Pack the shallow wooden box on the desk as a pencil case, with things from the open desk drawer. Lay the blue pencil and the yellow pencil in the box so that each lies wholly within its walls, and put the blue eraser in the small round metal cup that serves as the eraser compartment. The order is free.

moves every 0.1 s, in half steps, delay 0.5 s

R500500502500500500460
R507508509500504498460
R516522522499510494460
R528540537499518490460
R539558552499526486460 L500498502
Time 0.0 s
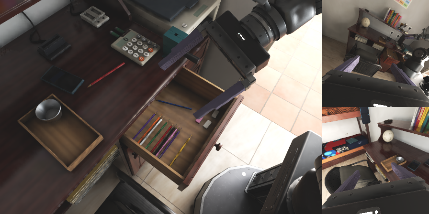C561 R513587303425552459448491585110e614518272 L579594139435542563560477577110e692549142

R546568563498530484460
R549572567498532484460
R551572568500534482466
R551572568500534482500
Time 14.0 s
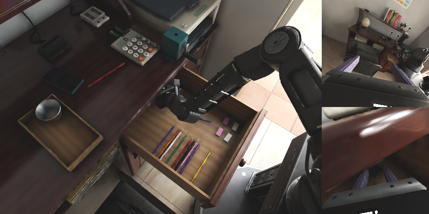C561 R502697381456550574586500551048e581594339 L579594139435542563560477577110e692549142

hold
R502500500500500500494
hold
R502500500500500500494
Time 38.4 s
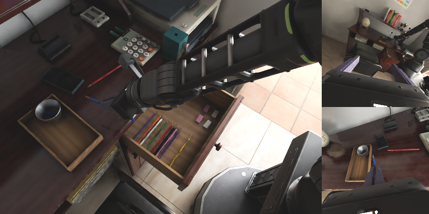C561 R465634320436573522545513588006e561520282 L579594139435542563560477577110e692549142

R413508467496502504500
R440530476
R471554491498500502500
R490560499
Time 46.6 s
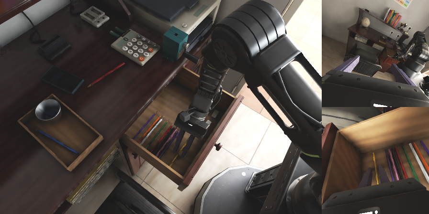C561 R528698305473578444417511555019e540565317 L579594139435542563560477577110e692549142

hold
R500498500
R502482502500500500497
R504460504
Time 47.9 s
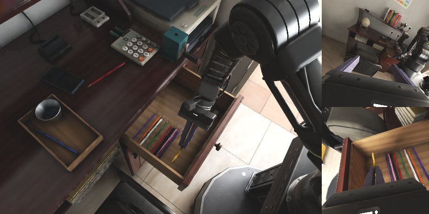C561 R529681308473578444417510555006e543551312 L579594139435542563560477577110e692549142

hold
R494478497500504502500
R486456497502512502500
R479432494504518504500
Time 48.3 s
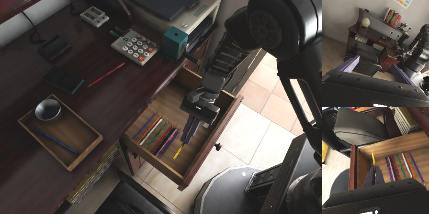C561 R530673308473578444417510555006e545544308 L579594139435542563560477577110e692549142

R473414493503524506500
R467404493501528508500
R461404492501530508500
R448414493499534506500
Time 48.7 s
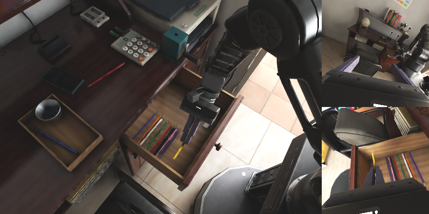C561 R529671308472578444418510556006e546543307 L579594139435542563560477577110e692549142

R436428493496534504500
R426446496492534503500
R420462500490534501500
R413478501488534501500
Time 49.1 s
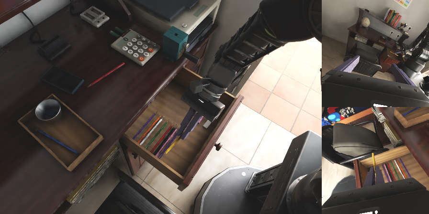C561 R523653306459578452429505570006e555528295 L579594139435542563560477577110e692549142

R409490501486534501500
R409496503486534499500
R409496503486534499500
R409496503486534499500
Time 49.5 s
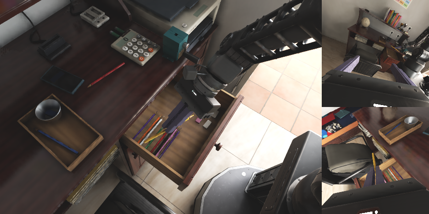C561 R509638305446576463449505586006e565519282 L579594139435542563560477577110e692549142

R409496505488534499500
R409496503488532499500
R409496503486532501500
R409496505486534501500
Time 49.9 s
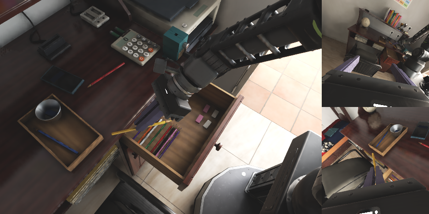C561 R489634305438573471473515595006e563519282 L579594139435542563560477577110e692549142

R411496505486534499500
R411496503488534499500e469522511
R409496503488534499500
R413500507486534499500
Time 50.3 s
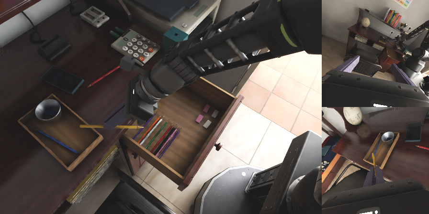C561 R469634305433572479497526597006e558522284 L579594139435542563560477577110e692549142

R417510504488530499500
R443536504492522499500
R472558503496512500500
R487564507
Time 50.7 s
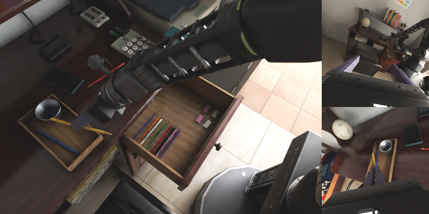C561 R449633305430570488521536591006e551526286 L579594139435542563560477577110e692549142

R493558509
R495548506
R497538506
R500528504
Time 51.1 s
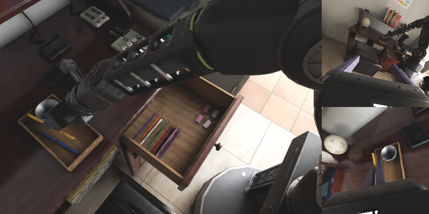C561 R432637306430571497541544580006e541534287 L579594139435542563560477577110e692549142

R500520504502500502509
hold
R502500500500500500500
hold
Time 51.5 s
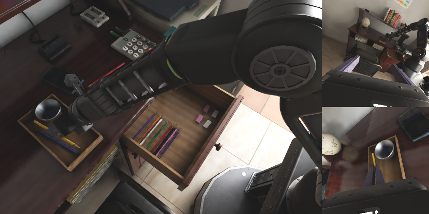C561 R429650307430571498543544579006e535542291 L579594139435542563560477577110e692549142

hold
hold
hold
hold
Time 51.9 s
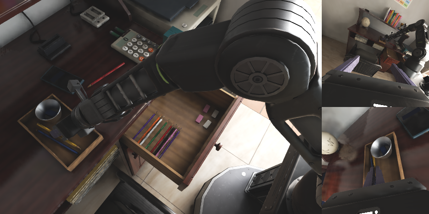C561 R429655307429571498542544579007e532545291 L579594139435542563560477577110e692549142

hold
R504498500
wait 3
R504478502
R505456507
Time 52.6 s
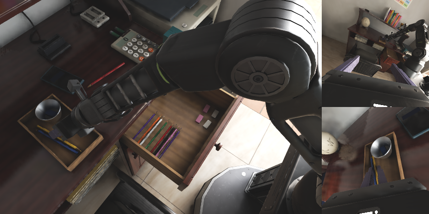C561 R429655307430571498542544579015e532545291 L579594139435542563560477577110e692549142

R507440507
R510432505500500500540
R518422498504496500540
R533418491510490499540
R556432482516484500540
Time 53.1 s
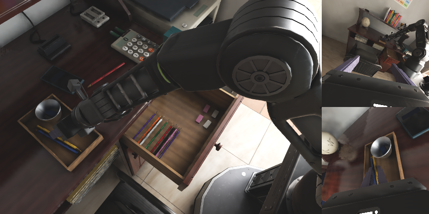C561 R429654307430571498542544579015e533544291 L579594139435542563560477577110e692549142

R575448474522478500540
R583458470524476498535
R582462468524476498500
R571470473522478498500
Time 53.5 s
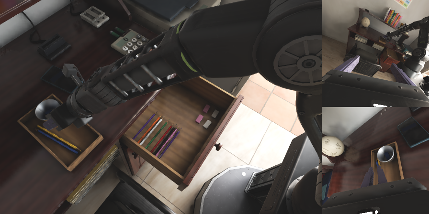C561 R431639308429571499541543580015e540535289 L579594139435542564560477577110e692549142

R561476478518482500500
R544484484512486499500
R527490491508492499500
R512498497504496498500
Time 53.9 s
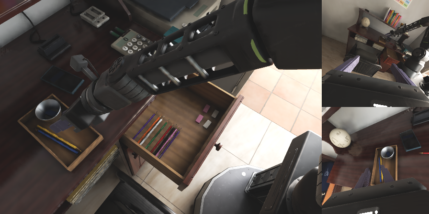C561 R446626303429571499529529591042e555523282 L579594139435542564560477576110e692549142

R504500498
hold
hold
hold
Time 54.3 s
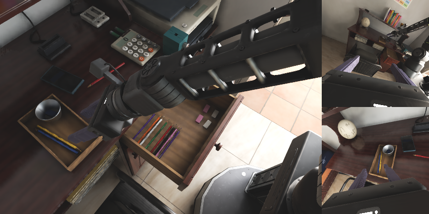C561 R459620298429571500516516597059e567517276 L579594139435542564560477577110e692549142

hold
hold
hold
hold
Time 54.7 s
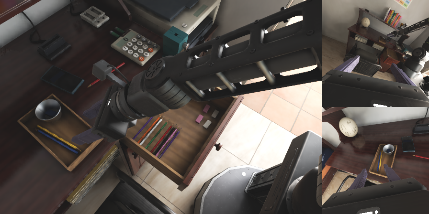C561 R460620297430571500514514598059e569516276 L579594139435542563560477577110e692549142

R502500502
hold
hold
hold
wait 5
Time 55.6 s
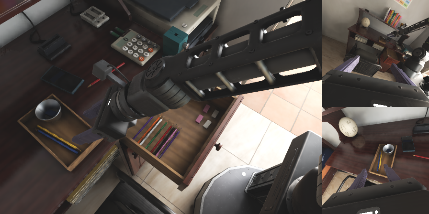C561 R460620297430571500514514598059e569516276 L579594139435542563560477577110e692549142

hold
hold
hold
hold
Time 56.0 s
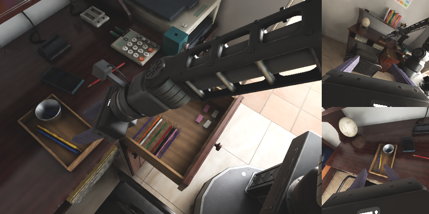C561 R460620297430571500514514598059e569516276 L579594139435542563560477577110e692549142

hold
hold
hold
hold
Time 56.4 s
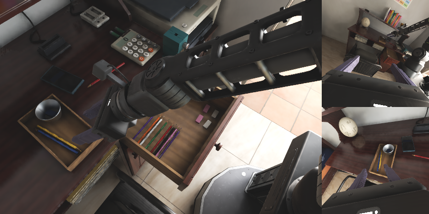C561 R460620297430571500514514598059e569516276 L579594139435542563560477577110e692549142

done
